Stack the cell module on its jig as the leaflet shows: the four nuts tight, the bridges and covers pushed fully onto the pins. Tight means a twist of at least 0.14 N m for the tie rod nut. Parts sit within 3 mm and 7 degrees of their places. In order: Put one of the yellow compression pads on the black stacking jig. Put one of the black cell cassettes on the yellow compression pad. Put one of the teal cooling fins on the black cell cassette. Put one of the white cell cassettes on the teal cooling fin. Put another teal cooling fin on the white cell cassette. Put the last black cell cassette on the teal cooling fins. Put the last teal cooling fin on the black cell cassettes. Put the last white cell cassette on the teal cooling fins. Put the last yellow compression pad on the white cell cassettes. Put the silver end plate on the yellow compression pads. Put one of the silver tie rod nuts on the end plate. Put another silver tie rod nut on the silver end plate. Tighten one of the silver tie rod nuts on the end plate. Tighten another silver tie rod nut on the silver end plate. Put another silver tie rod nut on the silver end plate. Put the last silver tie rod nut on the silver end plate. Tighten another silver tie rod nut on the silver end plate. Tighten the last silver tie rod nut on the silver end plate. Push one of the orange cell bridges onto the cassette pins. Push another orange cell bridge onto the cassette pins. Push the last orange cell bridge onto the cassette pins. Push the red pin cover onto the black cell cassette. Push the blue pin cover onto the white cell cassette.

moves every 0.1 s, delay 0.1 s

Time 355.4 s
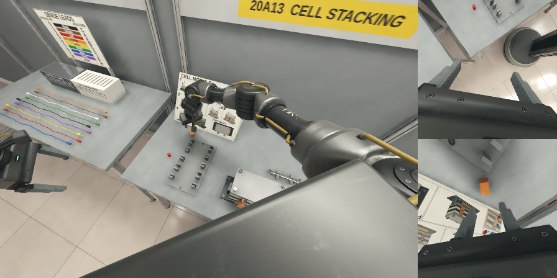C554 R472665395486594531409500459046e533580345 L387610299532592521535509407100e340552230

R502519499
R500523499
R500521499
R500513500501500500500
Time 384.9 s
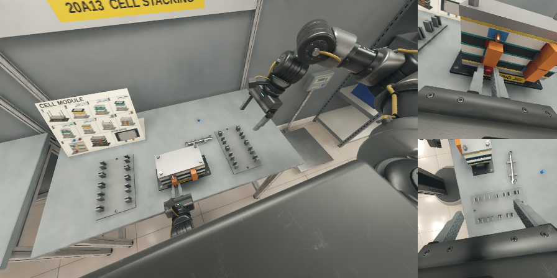C554 R537610354462592495466491594100e616553331 L460671309471535589595500531016e440644202

L498500506
L498500506
L498501506
L497501508
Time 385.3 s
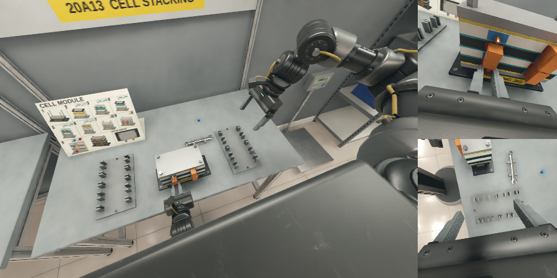C554 R537610354462592495466491594100e616553332 L459671311471535589595500531016e440644204

L497501509
L499501502
hold
hold
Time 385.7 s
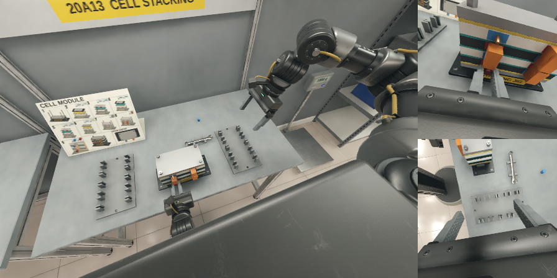C554 R537610354462592495466491594100e616553332 L459671311471535589595500531016e440644204

hold
hold
hold
L500500501
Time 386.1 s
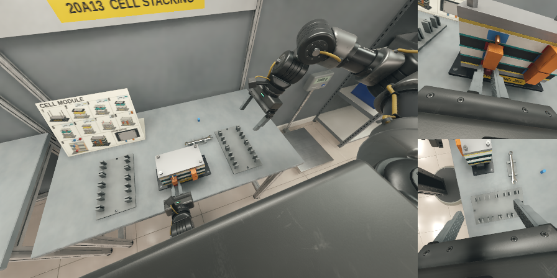C554 R537610354462592495466491594100e616553332 L459671311471535589595500531016e440644204

hold
hold
hold
L500500500
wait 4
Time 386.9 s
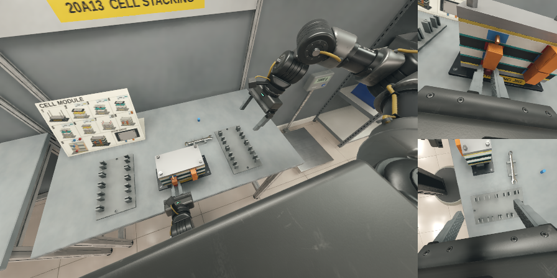C554 R537610354462592495466491594100e617553331 L460671310471535589595500531016e440644203

L500500500500500500515
L500500500500500500513
hold
hold
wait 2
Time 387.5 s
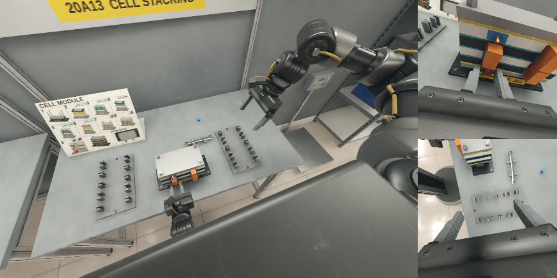C554 R537610354462592495466491594100e617553331 L460671310471535589595500531029e440644203

L500500497
L502500493
L504500487
L506500482
L505500482
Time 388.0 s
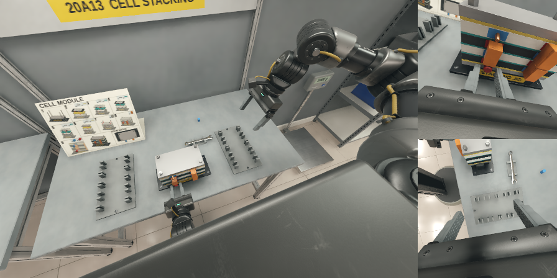C554 R537610354462592495466491594100e617553331 L460671308471535589595500531029e440644201

L501500488
L494500495
L487500499
L485500502
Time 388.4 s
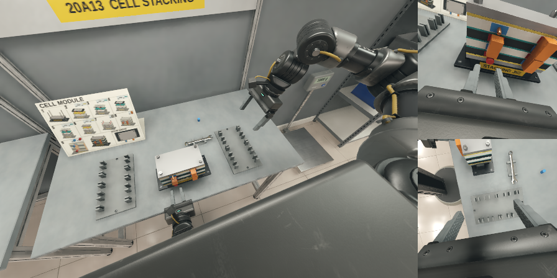C554 R537610354462592495466491594100e616553331 L460671303471535589595500531029e440643197

L489500506
L494500508
L497501507
L498501506
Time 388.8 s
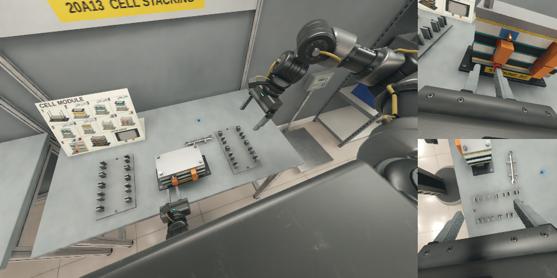C554 R537610354462592495466491594100e617553331 L456671305471535589595500531029e437643198

L498501505
L498501503500499500500
L500502498
L502502494
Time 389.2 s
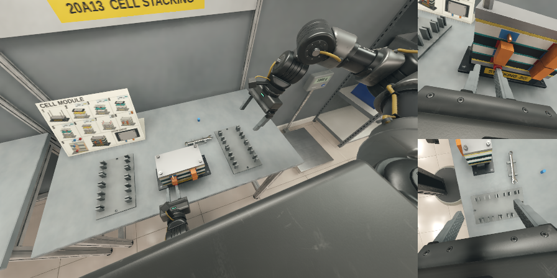C554 R537610354462592495466491594100e616553332 L456671306471535589595500531029e436644199

L504501490
L503499490
hold
hold
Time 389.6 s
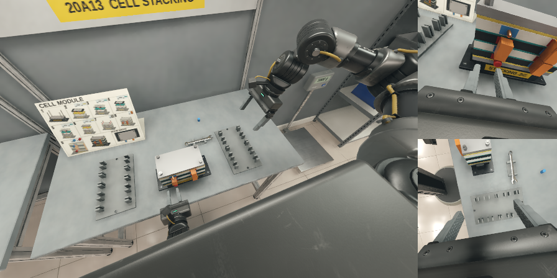C554 R537610354462592495466492594100e616553331 L457671302470535589595500532029e437643195

hold
hold
L499497500501503500512
L498493498503506500500e477500498
